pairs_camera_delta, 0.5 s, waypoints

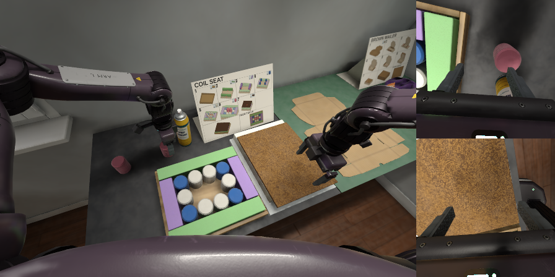R 349 97 566, 0 59 81, 13 80 -59, 110. L -167 27 678, -5 64 77, -45 -70 55, 74. Base. Head 0 54. Camera 688, 0 -59 -81

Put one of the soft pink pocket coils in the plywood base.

R: position x=-1 y=+0 z=+0 rotation rx=+0.0 ry=+0.1 rz=-0.1 | L: position x=-28 y=-21 z=+39 rotation rx=+3.3 ry=+6.1 rz=+3.4 | base forward=+0 left=+0 turn_left=+0.0
